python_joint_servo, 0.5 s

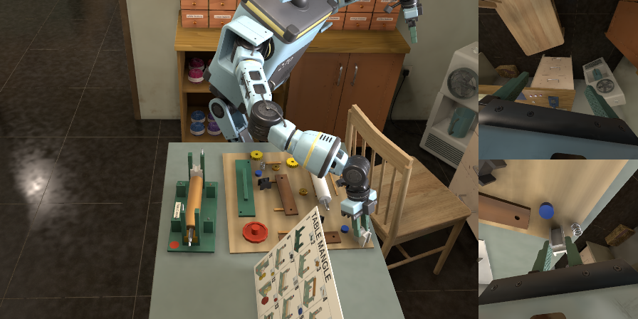R joints 101 49 -85 59 -103 63 -153, 661 -481 53, 32 -8 -94, 25 97 0, 27. L joints 132 73 -81 121 -92 103 -109, 443 385 311, 31 15 -94, -42 91 1, 110. Torso joints 424. Base. Camera 867 -1481 1128, -42 63 -65, 81 58 4
right.servo_j([1.762, 0.864, -1.486, 1.034, -1.805, 1.102, -2.674])
right.gripper.move(0.027)
left.servo_j([2.301, 1.274, -1.412, 2.117, -1.612, 1.805, -1.902])
left.gripper.move(0.110)
torso.move(0.424)
base.move(0.000, 0.000, 0.000)

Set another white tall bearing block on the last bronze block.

right.servo_j([1.825, 0.884, -1.471, 1.067, -1.793, 1.189, -2.668])
right.gripper.move(0.000)
